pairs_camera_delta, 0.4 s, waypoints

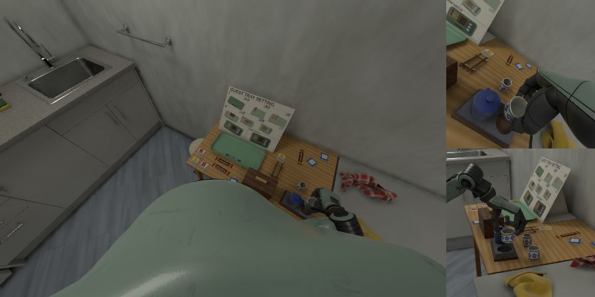R 442 265 725, 0 52 86, 56 -71 43, 50, tips 19 19 149, 31 88 150, 8 89 150, -13 50 72. Base. Camera 859, 0 -52 -85

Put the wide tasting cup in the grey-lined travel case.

position x=-7 y=+28 z=+9 rotation rx=-0.5 ry=-0.1 rz=+0.1 grip=-14 thumb thumb_x=+0 thumb_y=+6 thumb_z=+0 index index_x=+0 index_y=-3 index_z=-1 middle middle_x=+0 middle_y=-2 middle_z=-1 ring ring_x=+0 ring_y=-1 ring_z=+1 | base forward=+0 left=+0 turn_left=+0.0
